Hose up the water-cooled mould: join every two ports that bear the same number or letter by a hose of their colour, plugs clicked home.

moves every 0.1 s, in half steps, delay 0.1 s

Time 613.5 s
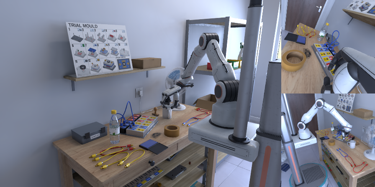C515 R553632631491599486405488473013t524542655i525591657m509562606r486557594l470555585e603504579

R541520507489530488500
R540520506489530488500
R540520506489532488500
R541520507489532488500
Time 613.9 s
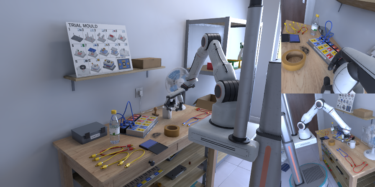C515 R562637632496597477400496498013t524542655i525591657m509562606r486557594l470555585e607504580

R541520505489532488500
R540520503489532488500
R540520503490532490500
R540520503490532490500
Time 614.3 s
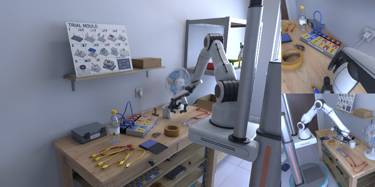C515 R571641633498595468403505523013t524542655i525591657m509562606r486557594l470555585e610505581

R541520500488532491500
R539520501488532491500
R538518502490530490500
R534514500491528491500
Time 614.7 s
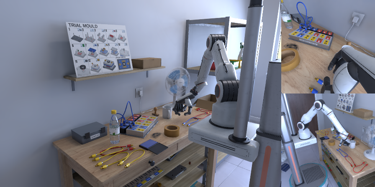C515 R580646634495591459412515546013t524542655i525591657m509562606r486557594l470555585e615506582

R520508498495516496500
R506502499501504497500
R499498498
hold
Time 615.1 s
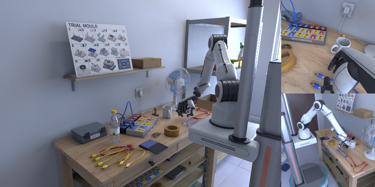C515 R585649634492590456420521556013t524542655i525591657m509562606r486557594l470555585e617506582

hold
R501498497500500500500
R498506492499500498500
R494522481498500496500
R490534474499500494500
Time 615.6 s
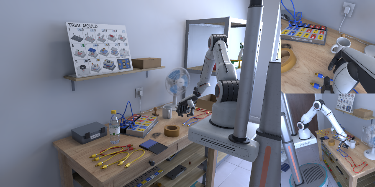C515 R585649633493590456420521556013t524542655i525591657m509562606r486557594l470555585e616506582

R490538474498500492500
R493534479
R496530484
R499524489
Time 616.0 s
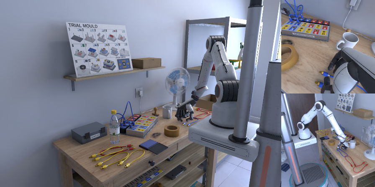C515 R583657628497589454421526555013t524542655i525591657m509562606r486557594l470555585e614508584

R499516494
R497510499
R491504505503502501500
R488502507505504504500
